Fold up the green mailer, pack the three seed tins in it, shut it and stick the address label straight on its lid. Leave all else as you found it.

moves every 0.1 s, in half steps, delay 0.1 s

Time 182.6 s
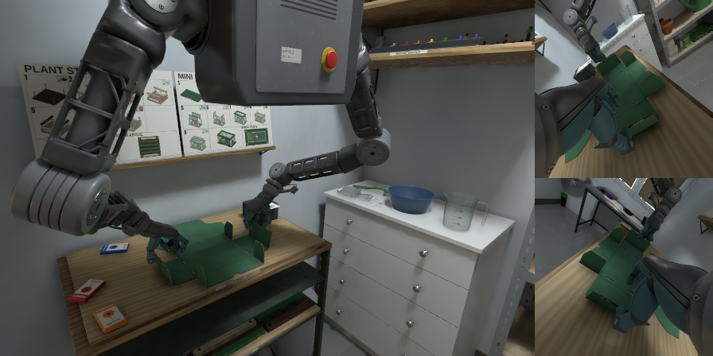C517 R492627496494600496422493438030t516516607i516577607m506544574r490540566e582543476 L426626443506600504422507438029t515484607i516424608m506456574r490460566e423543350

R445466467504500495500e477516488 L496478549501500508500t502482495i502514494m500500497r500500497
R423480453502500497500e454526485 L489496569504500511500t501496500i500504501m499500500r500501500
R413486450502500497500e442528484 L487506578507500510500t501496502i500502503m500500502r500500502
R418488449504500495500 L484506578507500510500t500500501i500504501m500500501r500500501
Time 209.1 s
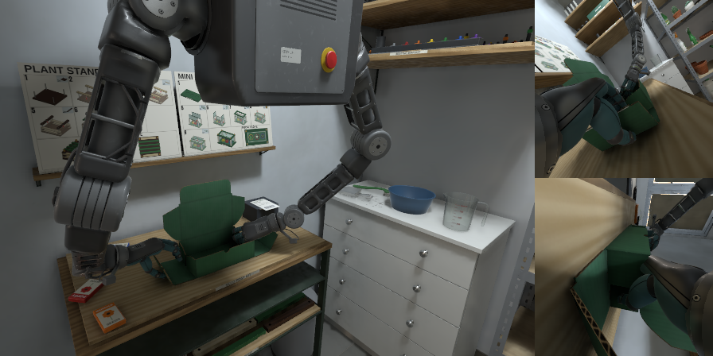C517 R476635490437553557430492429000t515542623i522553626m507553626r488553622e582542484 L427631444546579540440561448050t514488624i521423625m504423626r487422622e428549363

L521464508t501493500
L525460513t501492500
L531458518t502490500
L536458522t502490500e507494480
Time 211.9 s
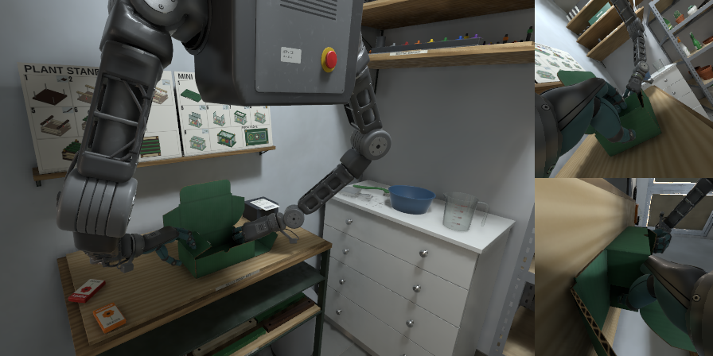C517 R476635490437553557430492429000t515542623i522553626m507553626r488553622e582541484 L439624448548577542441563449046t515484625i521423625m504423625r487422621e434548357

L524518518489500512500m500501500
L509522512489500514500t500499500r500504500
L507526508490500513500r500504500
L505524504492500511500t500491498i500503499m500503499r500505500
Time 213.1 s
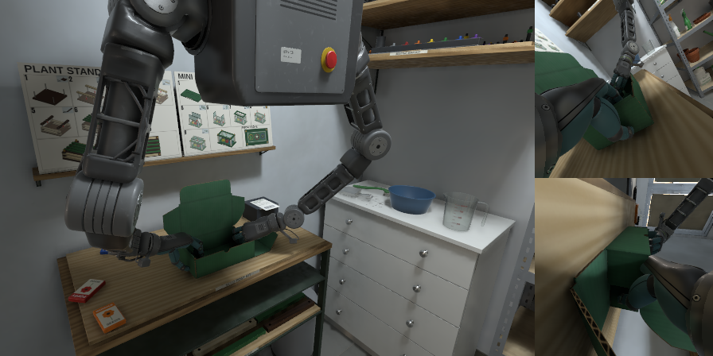C517 R476635490437553557430492429000t515542623i522553626m507553626r488553622e582542484 L442633451535588531433547442033t515477624i521430625m504427624r487429621e435549359

L496508492t500493499i500506499m500503500r500502500
L498508493500500497500t500494499i500507498m500505499r500503499
L498510493t500494499i500508498m500506499r501504499
L498510493t500493499i500508498r501504499
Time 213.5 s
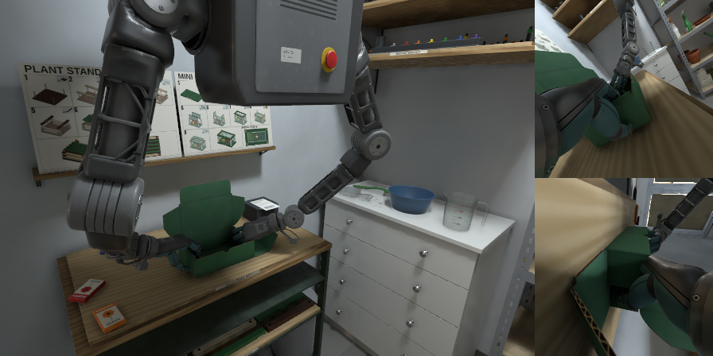C517 R476635490437553557430492429000t515542623i522553626m507553626r488553622e582542484 L441634451537587532434549443025t515471623i521432625m504430625r487429621e434550360

L499512494499500502500t500493499i500509498m500505499
L500512493498500503500t500492499i500510498m500506499r500504499
L502510494t500492498i499511497m500506498
Lt500492498m500507498r500504499
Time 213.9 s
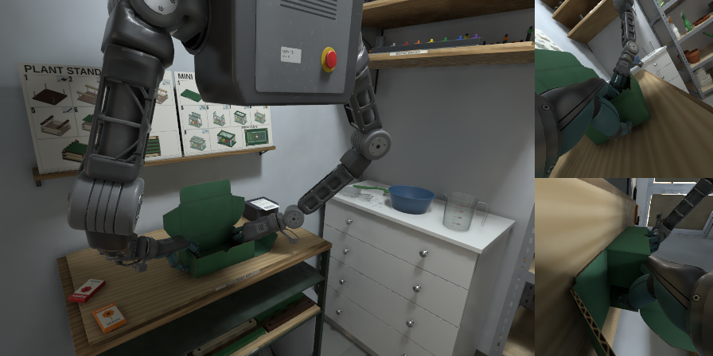C517 R476635490437553557430492429000t515542623i522553626m507553626r488553622e582541484 L441635451536588532434548443019t516467622i521434624m504433625r488431621e434550361

Lt500491497i499511497
hold
L502508497t501489497i500511497m501506498r500504500
hold
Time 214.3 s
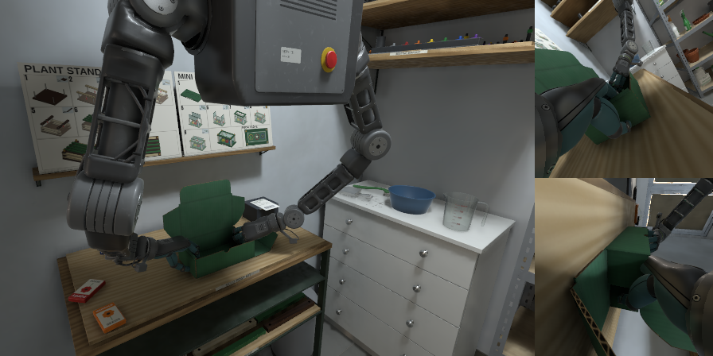C517 R476635490437553557430492429000t515542623i522553626m507553626r488553622e582542484 L441636450536588531433547443015t515466622i520437624m504435624r488433620e434550361

Lt501488497i500512497m500506499r500504499
Lt501486496i500512496m500507498r500505499
hold
Lt501484495i499513496m500507498
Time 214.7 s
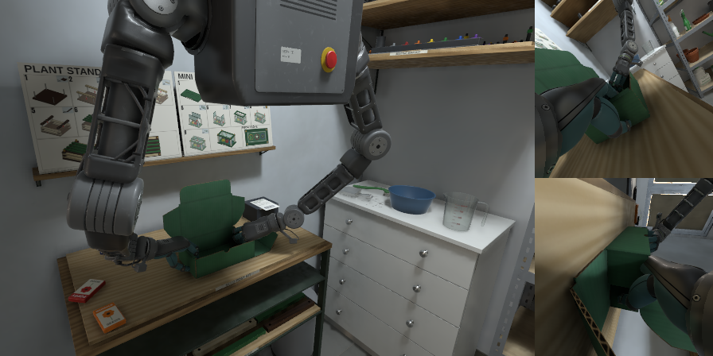C517 R476635490437553557430492429000t515542623i522553626m507553626r488553622e582541484 L440636450536588531433547443012t516465622i521439624m504437624r488435621e434550361

Lt501483494i499513496r501505499
hold
Lt501481493i499514495m501507497r501505499
hold
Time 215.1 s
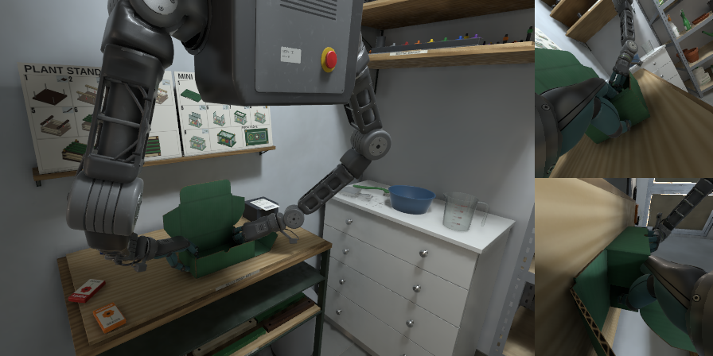C517 R476635490437553557430492429000t515542623i522553626m507553626r488553622e582541484 L440636450535588531433547442010t515464622i521440624m504438624r488436621e434550361

Lt501479492i499515494r500506498
Lt501478491i500515494m500507497
L505508496t501479491
L501512496497500500500t501483494i500512496m500506498r500505499
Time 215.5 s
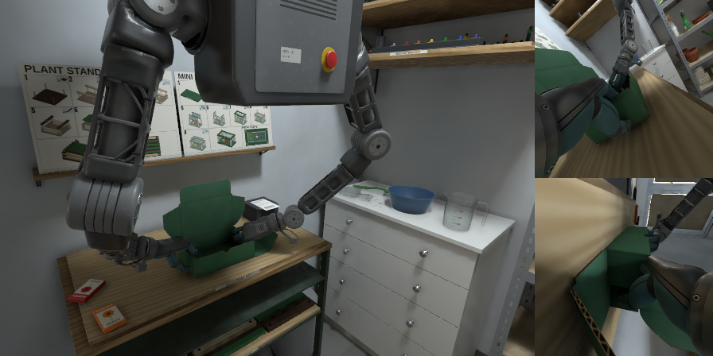C517 R476635490437553557430492429000t515542623i522553626m507553626r488553622e582541484 L440636450535588531433547442009t515464622i520440624m504439624r488436621e434550361

L499516494496500502500t500486495i500510496m500505498
L500520493496500505500t500489496i500509497
L499524492495498506500t502487495i499508497m500502499r500501500e492502504
L499526492t501489496i499507498m500501500r500501500
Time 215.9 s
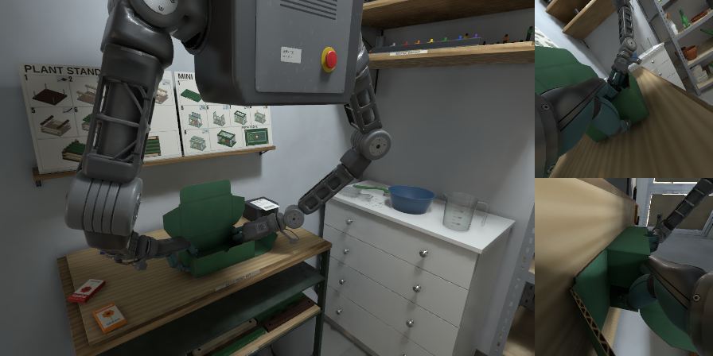C517 R476635490437553557430492429000t515542623i522553626m507553626r488553622e582541484 L440636450533590529432544442006t516462621i521441623m504440623r487438621e434549360

L499528492496500502500t501491497
L500530493496500502500i500508498
L500532493498500503500t501493498i500508498
L500534493t501494499
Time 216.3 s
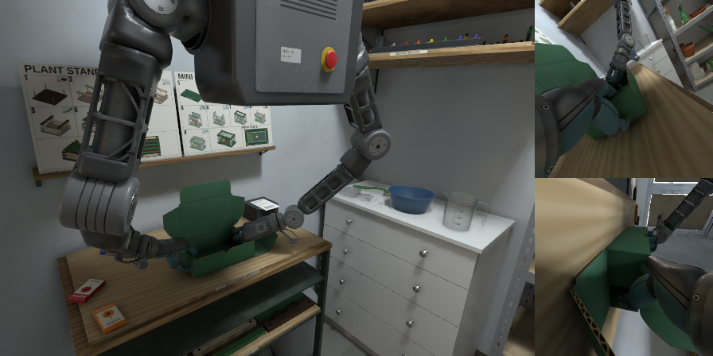C517 R476635490437553557430492429000t515542623i522553626m507553626r488553622e582541484 L440637450531591526431540440005t516459620i521439624m504439624r487437621e432549360

hold
L502534491
Lt500495499
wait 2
L502524491t500491498i499511498m500503499
L502518494t502480491i499517494m501507497r501504499
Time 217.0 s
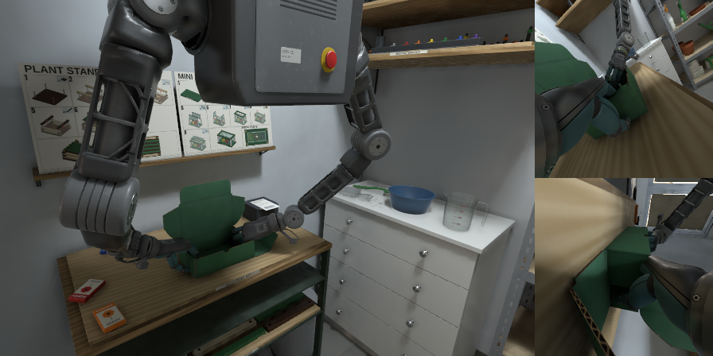C517 R476635490437553557430492429000t515542623i522553626m507553626r488553622e582542484 L440638450529592526430539440006t517459620i522438624m504439624r487436621e432549360

L501512496t502479490i499518494r501505499
Rt503527487i498483492m498491495r501496498 L501506496t502478490
Rt501509497i499494498m499497499r500498499 L501506496
Rt500499500i500501500m501501500r500501500
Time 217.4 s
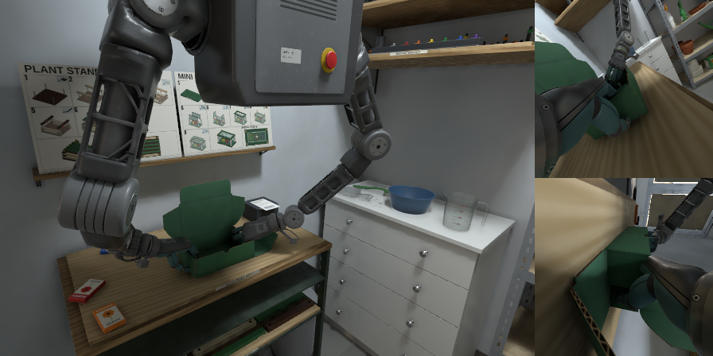C517 R476635490437553557430492429000t515542623i522553626m506553626r488553622e582542484 L440637450529592525430538440004t517460620i522441623m505440624r488438622e432549359

Rt500497500i500503500m502503500r500503500
Rt500495500i500505500m501505500r500505500
Rt500492500i500508499m500508499r500508499
Ri500506499m498506499
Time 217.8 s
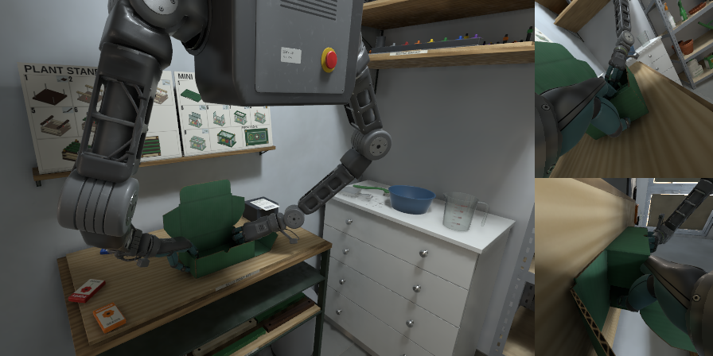C517 R476635490437553557430492429003t515538624i521557626m507556626r488556622e582542484 L440637450528593525430538439004t516460620i522441624m505440624r488438622e432549359

Rt500496501i500503500r500504500
Rm498500500r500501500
Ri500499500
R509516494t500501500
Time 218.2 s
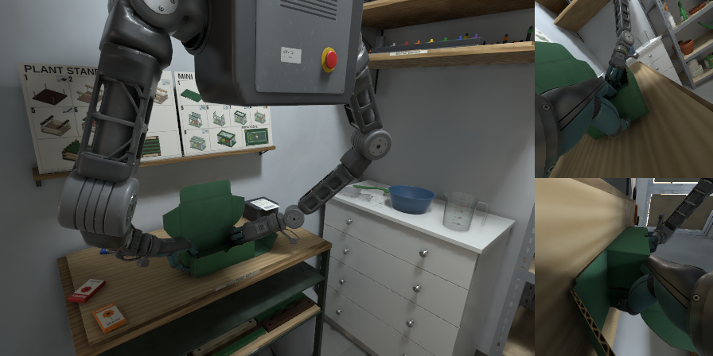C517 R476635490437553557430492429016t515532625i521562626m505562625r487563622e582542484 L440637450528593525430538439004t516460620i522441624m505440624r488438622e432549359

hold
hold
hold
L501504496t503477489i498515494r500505498
R511516496 L501500496
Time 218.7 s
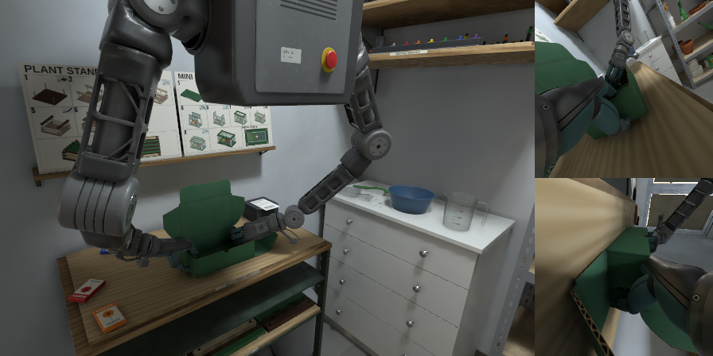C517 R476635490437553557430492429014t515532625i521561625m504561625r487562621e582542484 L440637450528593525430538439004t516460620i522441624m505440624r488438622e432549359

hold
hold
R509516494
hold
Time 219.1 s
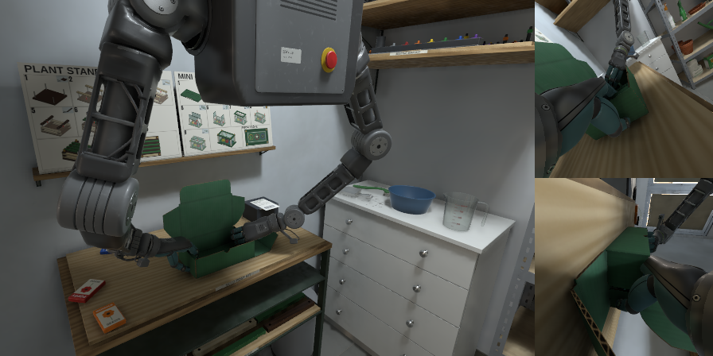C517 R476635490437553557430492429014t515532625i521561625m504561625r487562621e582542484 L440637450528593525430538440004t516460621i521441624m505440624r487438621e432549359

hold
R510516493 Lt503478490i499514495m500505498
R512516491
Lt503480490i499513495
Rt500506500i500496500m500495500r500495500
hold
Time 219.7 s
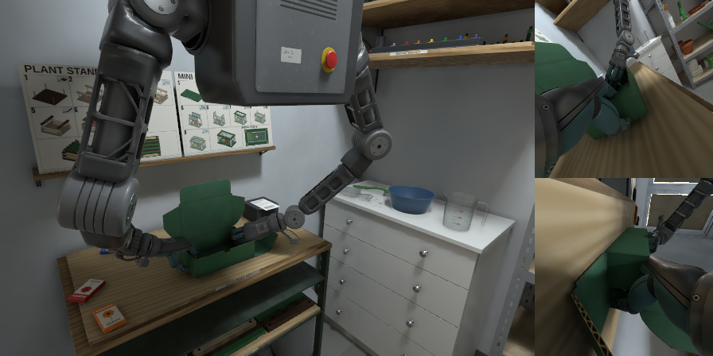C517 R476635489437553557430492429014t515532625i521561625m504561625r487562621e582541483 L440637450528593525430538440004t516460621i521441624m505440624r487438621e432549359

Rt500506500i500496500m500495500r500495500 Lt503481491m500504498r500504499
Rt500506500i500496501m500495500r500495500
Rt500506499i500496500m500495500r500495500
Ri500494500m500495500r500495500
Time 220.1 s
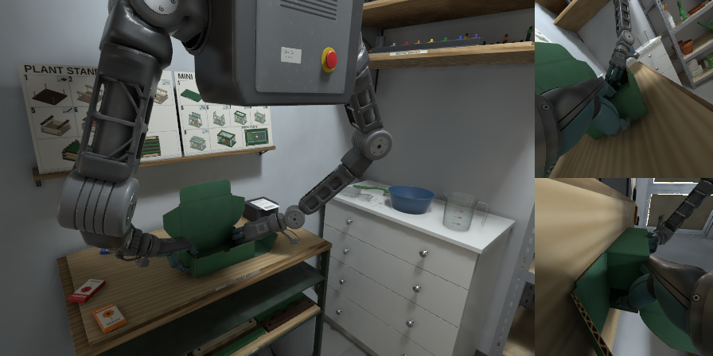C517 R476635489437553557430492429003t515538625i521557626m504555626r487556622e582541483 L440637450528593525430538440004t516460620i521441624m505440624r487438622e432549359

Rt501509497i499496498m500498498r500494500
Rt502521492i499490496m500495497r501497499
R510518497t504532485i498484492m500493495r501495498
Rt504534482i499483491m500491495r501493497
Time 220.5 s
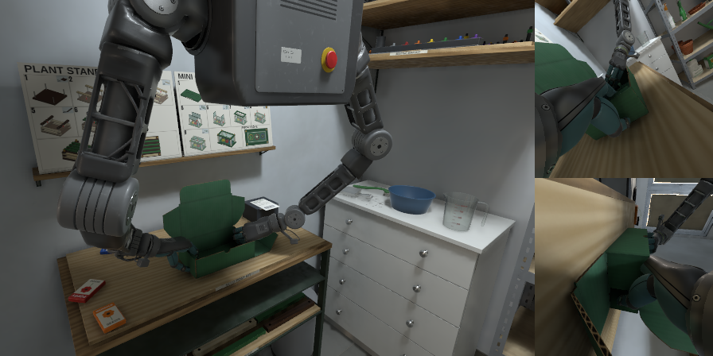C517 R476635489437553557430492429000t515540625i521554625m504553625r487553623e582541483 L440637450528593525430538440004t516460620i521441624m504440624r487438622e432549359

Rt504533483i499482491r501494497
R510516497511500506500
R510514497i502482492
R508516496511500506500i497483492 Lt502481492i500512496r501505498
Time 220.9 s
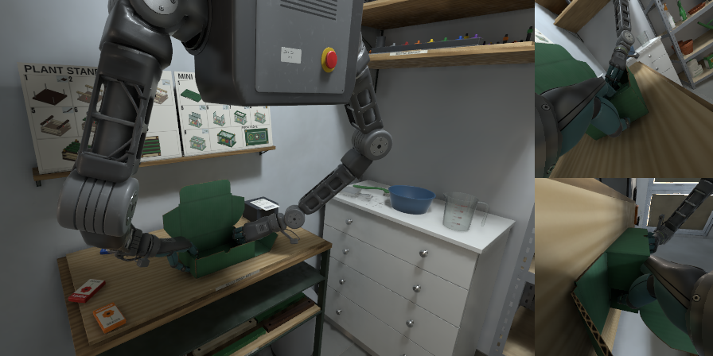C517 R476635489437553557430492429000t515541624i522553625m503553625r487553622e582541483 L440637450528593525430538440005t516460620i521441624m504440624r487438622e432549359

R508516496
hold
hold
hold
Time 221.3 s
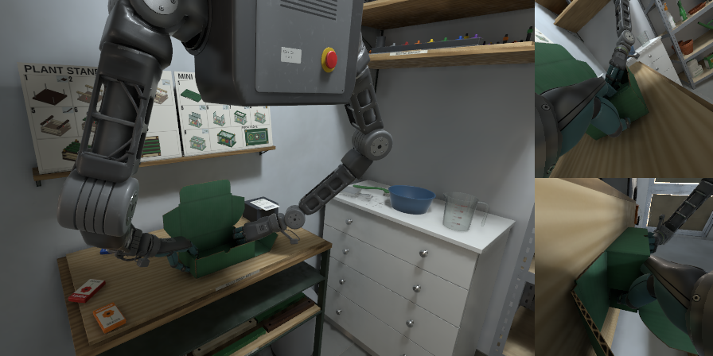C517 R476634489437552558430492429000t516541625i525553625m503553625r488553622e582542483 L440637450528593525430538440005t516460621i522441624m505440624r487438622e432549359

R508516496509500504500t503532484i494485493r500495498 Lt502483492i499511496m500503498r500504499
R508516496511500506500t502529486i494487494m501493496r500496498 Lt502485494i499509497m500502499
Rt502527488m501493497 Lt501487495i499508497r500503499
Rt502525489m501493497 Lt501489496i499507498
Rt503524490i500487495 L501506496506500492500t501490496m500501499
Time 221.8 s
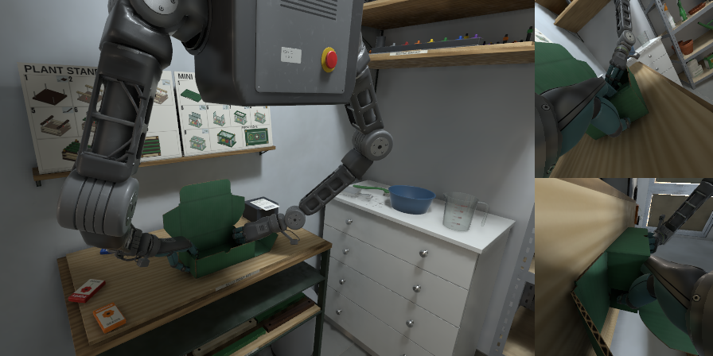C517 R476634489437551558430493429000t515541624i520554625m503554625r487553622e582542482 L440637450528593525430538440005t516460621i521441624m504439624r487438622e432549359

Rt502523490m501494497 L500508493508500489500i499507498
Ri501488495 L500512493t501490497i499507498m500501500
Rt502522491 L500516493500500497500t501490497
L500518493498500499500r501502499
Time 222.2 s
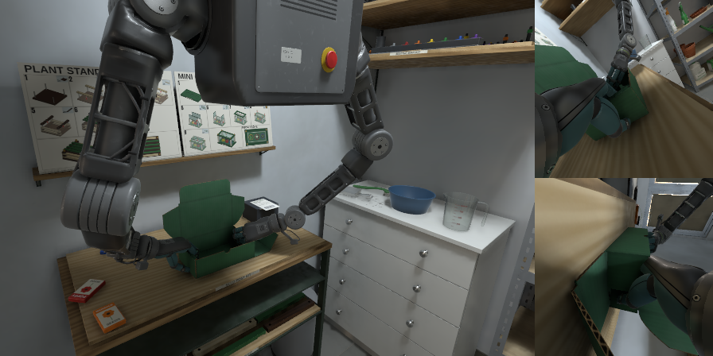C517 R476634489437552558429493430000t515541625i520554625m503554626r487554622e582542483 L440637450531591528431542441007t516461621i521440624m504439624r487438622e433549360

Rr501496498 L500522490500500500500t501492498m500501499r501503499
Rt502522491 L500524490500500500500
Ri498489495 L500528490497500500500
L500530490
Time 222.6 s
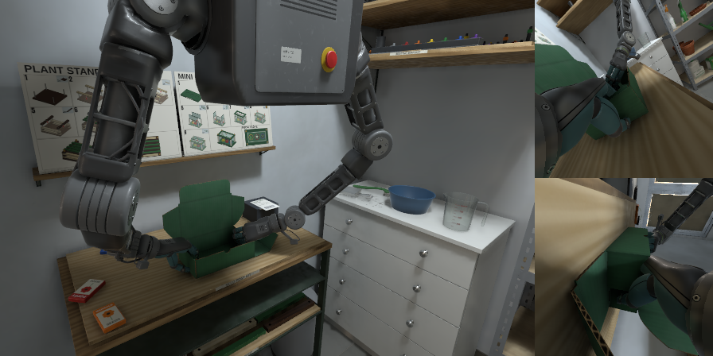C517 R476634489437551558429492430000t516541625i522554625m503554625r487554622e582542483 L440638450529592526430539440006t516460620i521439624m504439624r488438622e432549360

L500530490
L500530490
hold
hold
L502510491501500496500t500497499i500504499m500501500r500501500
